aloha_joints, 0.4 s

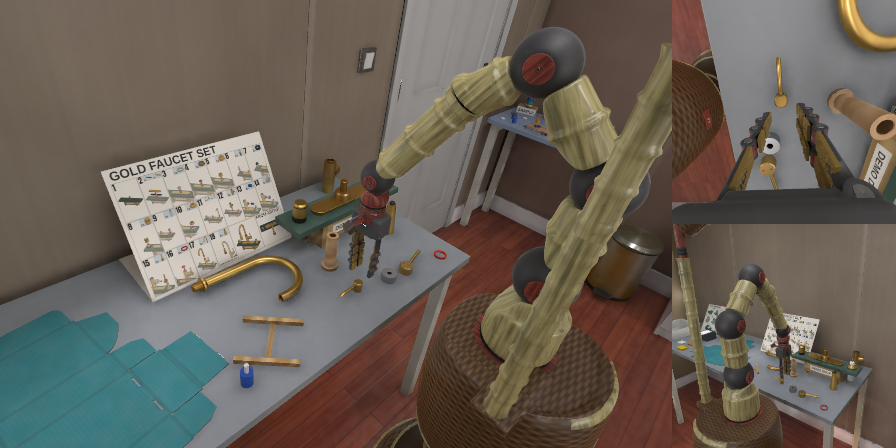R joints -12 -5 39 111 -1 35 99, 436 81 75, 0 -2 -100, 100 7 0, 41. Torso joints 115. Base. Camera -116 774 818, 57 -59 -57, -67 -74 9
[-0.205, -0.085, 0.686, 1.936, -0.025, 0.604, 1.726, 0.31, 0.115, 0.000, 0.000, 0.000]

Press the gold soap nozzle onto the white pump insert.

[-0.236, -0.088, 0.699, 1.950, -0.007, 0.578, 1.731, 0.31, 0.115, 0.000, 0.000, 0.000]
